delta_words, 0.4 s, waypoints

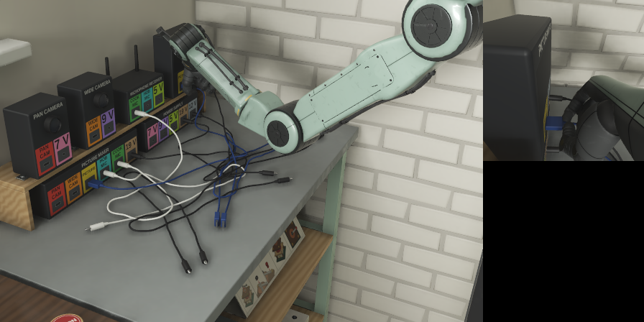R -124 588 1549, -36 87 34, 70 1 71, 0, tips 17 53 125, 24 68 131, 8 54 76, -13 52 68. Base. Camera 707, 1 46 89, 100 -2 0

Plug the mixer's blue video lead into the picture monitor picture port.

R right 1 ccw 4t509520487i508469478m500500500r500500500 B501500501
